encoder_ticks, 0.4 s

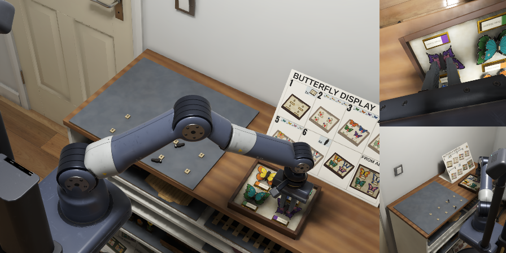R joints 55 62 50 0 68 122, 411 -499 53, 0 0 -100, -5 100 0, 17. Torso joints 527. Base. Camera -619 -777 1443, 59 37 -72, 55 -83 3
2672,2754,2612,2047,2825,3441,17,527,0,0,2048

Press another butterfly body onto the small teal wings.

2662,2703,2665,2047,2825,3431,21,527,0,0,2048
